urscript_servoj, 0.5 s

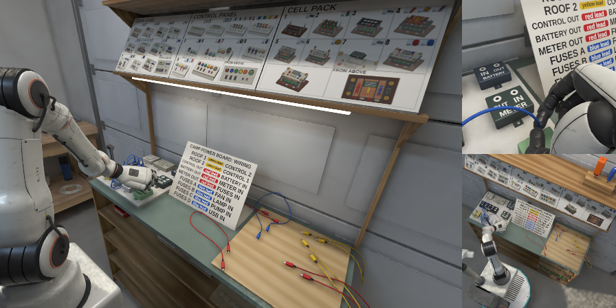R joints -44 11 131 109 -46 6, 548 273 70, 42 35 -84, 66 -75 2, 0, tips 27 54 154, 28 76 156, 9 63 92, -15 60 81, -31 59 74. Torso joints 488. Base. Camera 11 -547 662, 78 48 -40, 55 -83 6
servoj([-0.7713, 0.1974, 2.2915, 1.9015, -0.8089, 0.1026])
rq_move(255)
set_thumb([0.027, 0.054, 0.154])
set_index([0.028, 0.076, 0.156])
set_middle([0.009, 0.063, 0.092])
set_ring([-0.015, 0.060, 0.081])
set_little([-0.031, 0.059, 0.074])
set_torso([0.488])
set_base([0.000, 0.000, 0.0000])

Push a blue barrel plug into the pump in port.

servoj([-0.7713, 0.1404, 2.3418, 1.8989, -0.8094, 0.0987])
rq_move(233)
set_thumb([0.024, 0.042, 0.155])
set_index([0.025, 0.089, 0.157])
set_middle([0.009, 0.061, 0.105])
set_ring([-0.014, 0.058, 0.091])
set_little([-0.030, 0.056, 0.084])
